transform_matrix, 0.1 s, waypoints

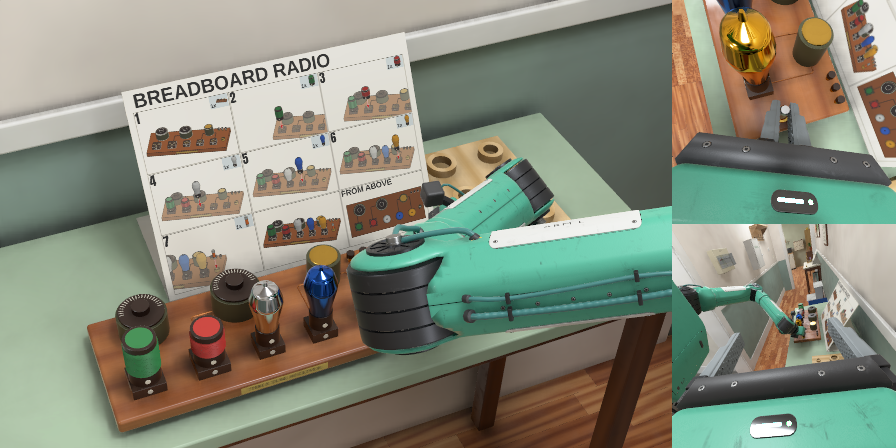R 481 -225 461, 9 99 -7, 99 -10 -9, 110. L 559 329 64, 41 52 -75, 78 -63 -1, 11. Camera -190 1024 1082, 59 -45 -67, -60 -80 1
right matrix: 0.097 0.991 0.089 0.481 0.061 -0.095 0.994 -0.225 0.993 -0.091 -0.070 0.461; gripper: 0.110
left matrix: 0.479 0.775 0.411 0.559 0.578 -0.631 0.517 0.329 0.661 -0.010 -0.751 0.064; gripper: 0.011

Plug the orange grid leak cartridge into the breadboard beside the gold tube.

right matrix: 0.096 0.991 0.089 0.481 0.061 -0.095 0.994 -0.226 0.993 -0.090 -0.070 0.461
left matrix: 0.479 0.775 0.412 0.558 0.581 -0.632 0.513 0.329 0.658 -0.007 -0.753 0.065; gripper: 0.036
